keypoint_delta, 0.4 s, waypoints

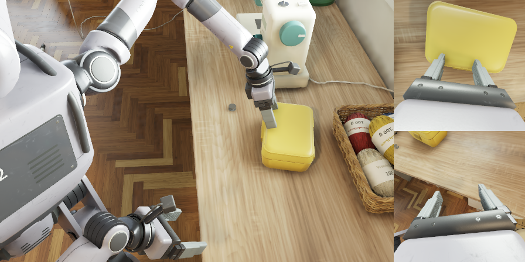R -22 763 462, 63 65 42, 56 -1 -83, 86. L 210 787 846, 34 94 -6, -18 0 -98, 66. Camera 877, 0 71 70, 100 0 0

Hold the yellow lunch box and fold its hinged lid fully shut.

R501500501500501499500501499 L498482500498501488502499516
